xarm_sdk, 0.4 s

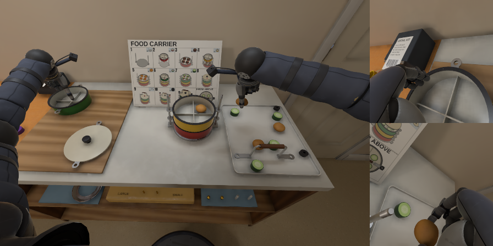R 618 -103 1005, -2 -21 -98, 99 -11 0, 20, tips 15 21 124, 16 70 125, 7 43 65, -10 41 58, -22 41 53. L 595 689 939, 0 0 -100, -55 -83 0, 96, tips 15 15 121, 21 -109 122, 4 -109 124, -12 -110 120, -28 -107 100. Base. Head 12 48. Camera 127 16 1381, 66 14 -74, 21 -98 0
right.set_servo_cartesian([617.8, -103.2, 1005.4, 179.8, 12.0, 83.6])
right.set_gripper_position(181)
right.move_thumb(15.2, 21.3, 124.2)
right.move_index(15.7, 70.1, 125.5)
right.move_middle(6.8, 43.5, 64.8)
right.move_ring(-9.7, 40.8, 57.8)
right.move_little(-21.6, 41.0, 52.7)
left.set_servo_cartesian([595.4, 688.5, 939.3, 180.0, 0.0, -33.7])
left.set_gripper_position(850)
left.move_thumb(15.1, 15.0, 121.2)
left.move_index(20.8, -108.7, 122.3)
left.move_middle(4.1, -109.5, 123.8)
left.move_ring(-12.4, -110.2, 120.2)
left.move_little(-28.0, -106.9, 99.8)
base.move(0.0, 0.0, 0.0)
head.move(12.0, 47.9)

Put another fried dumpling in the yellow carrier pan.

right.set_servo_cartesian([593.7, -47.6, 1066.8, 180.2, 12.3, 69.8])
right.set_gripper_position(54)
right.move_thumb(16.0, 29.0, 122.4)
right.move_index(15.9, 63.2, 123.6)
right.move_middle(6.8, 44.1, 66.8)
right.move_ring(-9.7, 41.8, 59.3)
right.move_little(-20.6, 40.4, 53.7)
left.set_servo_cartesian([595.7, 688.8, 940.3, 180.0, 0.0, -33.7])
left.move_thumb(15.2, 15.1, 121.2)
left.move_index(20.7, -108.9, 122.2)
left.move_middle(4.1, -109.2, 124.1)
left.move_little(-28.1, -106.9, 99.8)
